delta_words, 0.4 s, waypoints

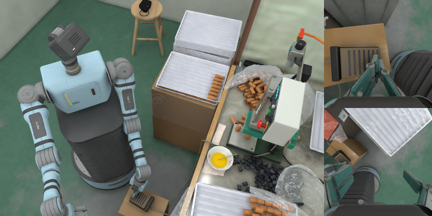R -380 1197 213, 0 100 0, -92 0 -39, 120. L -154 1505 416, -27 95 -18, -84 -14 52, 0. Camera 2005, 0 84 54, 100 0 0

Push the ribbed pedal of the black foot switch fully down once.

R right 1 down 2 near 1 tipaway 0 L down 14 tipaway 0 open 1
